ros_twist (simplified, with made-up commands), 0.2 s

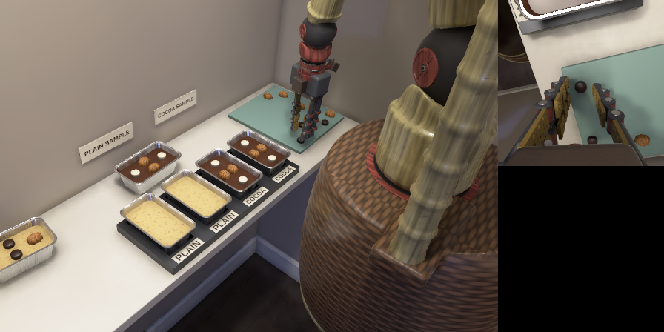R 420 -270 61, 0 0 -100, 98 -17 0, 34. Base. Camera -101 669 796, 45 -62 -64, -77 -63 7

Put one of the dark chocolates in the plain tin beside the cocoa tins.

twist: {linear: {x: 0.000, y: 0.002, z: -0.035}, angular: {x: 0.00, y: 0.00, z: 0.00}}
gripper: {position: 0.034}
cmd_vel: {linear: {x: 0.000, y: 0.000}, angular: {z: 0.00}}
